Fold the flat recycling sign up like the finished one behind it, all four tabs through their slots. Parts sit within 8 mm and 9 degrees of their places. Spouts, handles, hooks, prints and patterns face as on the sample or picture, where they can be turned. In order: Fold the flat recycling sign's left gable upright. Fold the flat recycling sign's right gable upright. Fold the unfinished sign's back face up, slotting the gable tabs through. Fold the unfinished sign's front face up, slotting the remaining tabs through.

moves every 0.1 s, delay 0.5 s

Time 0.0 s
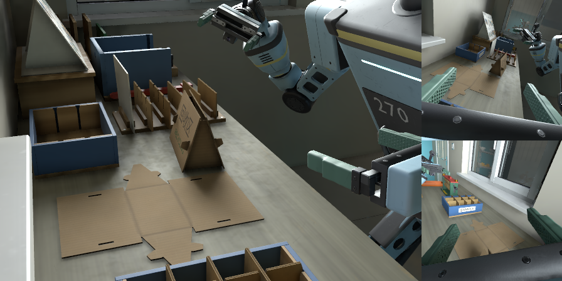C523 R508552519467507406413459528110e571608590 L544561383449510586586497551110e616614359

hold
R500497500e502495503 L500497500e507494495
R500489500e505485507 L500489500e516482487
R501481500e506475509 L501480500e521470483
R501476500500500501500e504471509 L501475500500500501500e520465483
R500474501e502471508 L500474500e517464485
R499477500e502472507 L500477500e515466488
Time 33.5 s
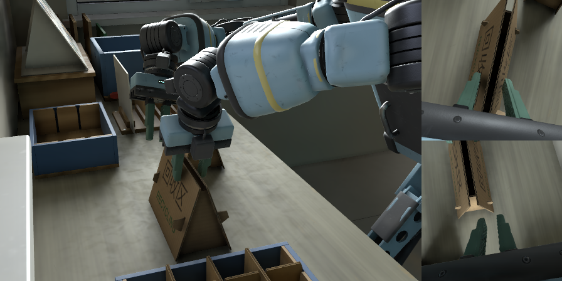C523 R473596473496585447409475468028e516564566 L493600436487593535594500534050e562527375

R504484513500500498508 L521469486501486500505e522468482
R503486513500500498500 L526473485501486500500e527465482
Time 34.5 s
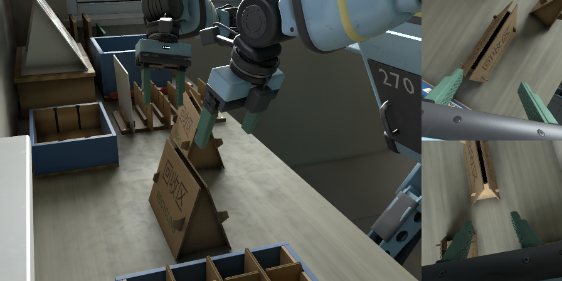C523 R476582486501586449407482468060e518557574 L510576426473592529574501567089e581502362

hold
hold
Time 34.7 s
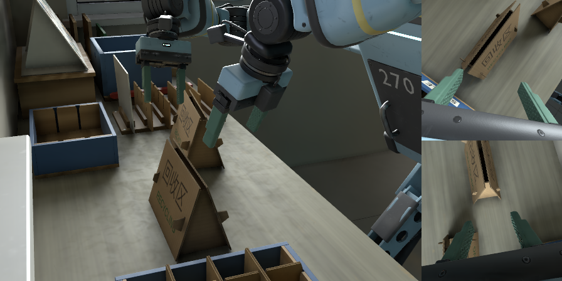C523 R476581486501586449407483468060e518557574 L511576425472592528572501569089e582501362

hold
hold
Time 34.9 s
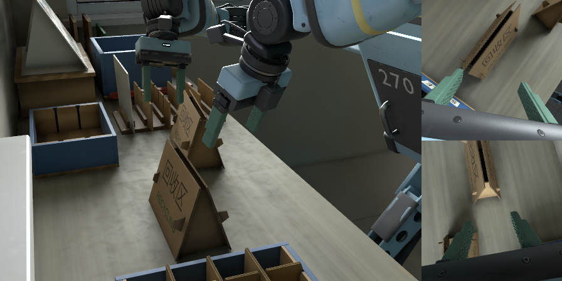C523 R476581486501586449407483468060e518557574 L511576425472592528573501569089e582501362

hold
hold
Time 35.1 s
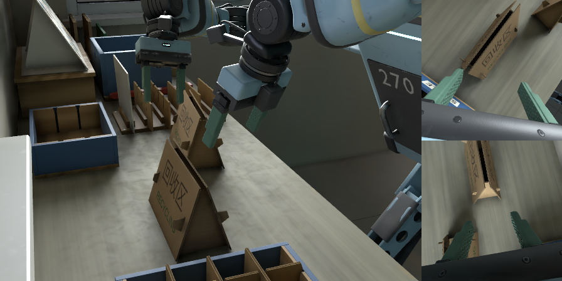C523 R476581486501586449407483468060e518557574 L511576425472592528573501569089e582501362

hold
hold
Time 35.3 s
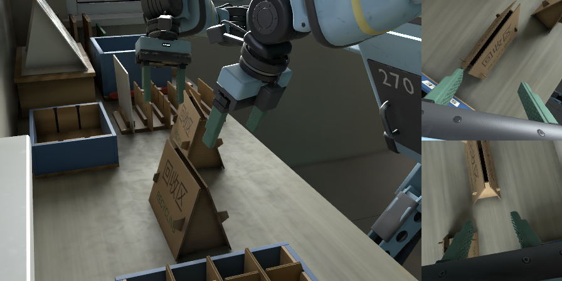C523 R476581486501586449407483468060e518557574 L511576425472592528573501569089e582501362

hold
hold
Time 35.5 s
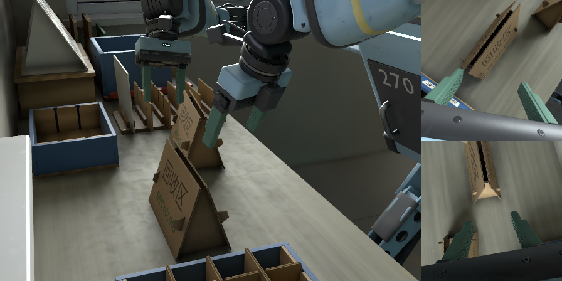C523 R476581486501586449407483468060e518557574 L511576425472592528573501569089e582502362

done
